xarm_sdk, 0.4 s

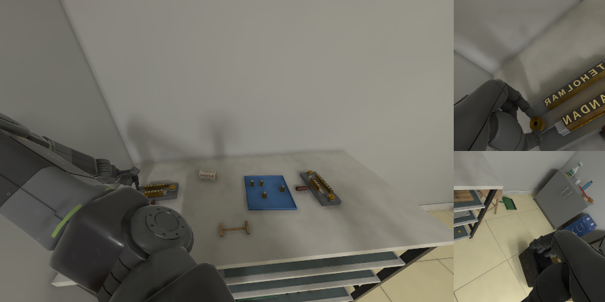R 318 -388 312, 1 0 -100, 100 0 1, 96, tips 15 -12 123, 21 106 124, 4 106 125, -13 107 122, -28 104 102. L -29 731 53, 0 0 -100, -44 -90 0, 11, tips 16 -29 124, 16 -66 125, 6 -45 63, -10 -43 56, -22 -42 51. Base. Head 56 32. Camera 51 74 576, 47 70 -54, 82 -57 -2
right.set_servo_cartesian([318.3, -387.5, 312.0, 179.6, 0.1, 90.2])
right.set_gripper_position(850)
right.move_thumb(15.0, -12.0, 123.1)
right.move_index(21.1, 105.7, 124.2)
right.move_middle(3.9, 106.3, 125.3)
right.move_ring(-12.5, 106.7, 121.6)
right.move_little(-28.2, 104.4, 102.2)
left.set_servo_cartesian([-29.1, 730.9, 53.0, 180.0, 0.1, -26.3])
left.set_gripper_position(101)
left.move_thumb(15.8, -29.1, 123.9)
left.move_index(16.3, -65.9, 125.3)
left.move_middle(6.3, -45.0, 62.6)
left.move_ring(-10.1, -43.1, 55.6)
left.move_little(-21.9, -41.8, 50.7)
base.move(0.0, 0.0, 0.0)
head.move(55.5, 32.2)

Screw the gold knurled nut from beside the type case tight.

right.set_servo_cartesian([317.7, -388.1, 311.9, 179.6, 0.1, 90.2])
left.set_servo_cartesian([-28.3, 729.8, 53.6, 180.1, -0.1, 17.0])
left.set_gripper_position(143)
left.move_thumb(14.8, -25.1, 123.9)
left.move_index(15.2, -69.1, 125.2)
left.move_middle(6.3, -44.6, 69.6)
left.move_ring(-10.0, -40.5, 63.5)
left.move_little(-20.9, -39.2, 57.4)
